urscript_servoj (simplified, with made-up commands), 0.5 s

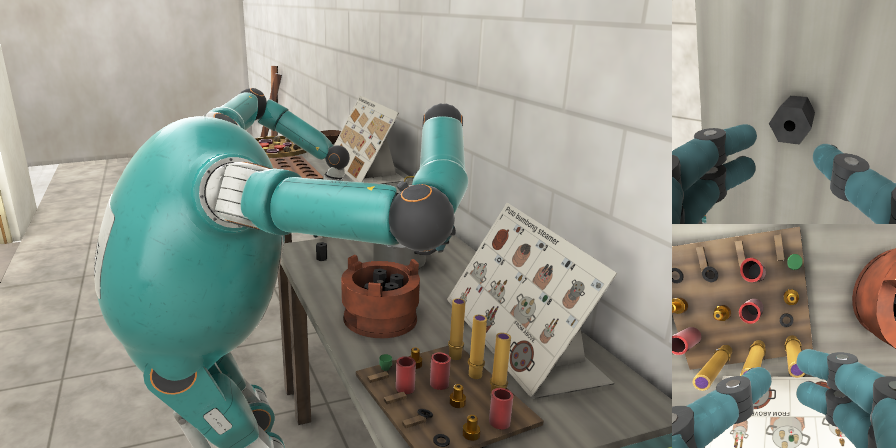R joints 85 76 -45 118 101 -103 -27, 417 -242 313, 0 2 -100, 0 100 2, 16, tips 0 -17 145, 12 16 147, -12 16 146. L joints 79 89 -86 109 -85 70 36, 367 392 94, -21 0 -98, 98 2 -21, 37, tips 0 28 146, 12 -26 147, -12 -26 147. Torso joints 443. Base. Camera -85 -1190 769, 28 89 -37, 95 -30 -2
right: servoj([1.4786, 1.3325, -0.7782, 2.0608, 1.7598, -1.7928, -0.4697])
right: rq_move(223)
right: set_thumb([0.000, -0.017, 0.145])
right: set_index([0.012, 0.016, 0.147])
right: set_middle([-0.012, 0.016, 0.146])
left: servoj([1.3713, 1.5601, -1.5016, 1.9043, -1.4793, 1.2266, 0.6350])
left: rq_move(181)
left: set_thumb([0.000, 0.028, 0.146])
left: set_index([0.012, -0.026, 0.147])
left: set_middle([-0.012, -0.026, 0.147])
set_torso([0.443])
set_base([0.000, 0.000, 0.0000])

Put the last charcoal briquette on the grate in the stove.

right: servoj([1.4835, 1.3337, -0.7758, 2.0612, 1.7625, -1.7959, -0.4683])
right: set_index([0.012, 0.017, 0.146])
right: set_middle([-0.012, 0.015, 0.146])
left: servoj([1.3952, 1.5518, -1.5631, 1.8821, -1.4790, 1.1877, 0.6336])
left: set_index([0.012, -0.025, 0.147])
set_torso([0.442])
set_base([0.000, 0.000, -0.0001])
